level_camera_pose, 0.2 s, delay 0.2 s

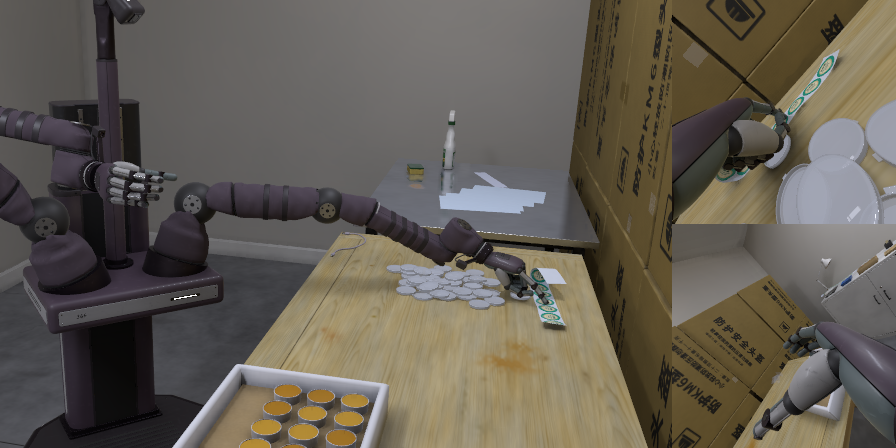R -328 332 1418, 100 9 -2, 0 -14 -99, 114, tips 15 -24 137, 21 109 141, 4 109 141, -13 110 136, -28 111 118. L 525 741 1858, 40 92 -6, -81 38 45, 0, tips 34 -89 105, 29 -117 141, 5 -31 67, -8 -30 61, -21 -30 56. Camera 727, 1 28 96, 100 -4 0
R418583604600509498500486401114t500500500i500500500m500500500r500500500l500500500 L631685714540592494419538545000t500500500i500500500m500500500r500500500l500500500

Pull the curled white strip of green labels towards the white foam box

R418583604600508498500486401114 L631686715539592495419537546000t501500501i499503501l500500501
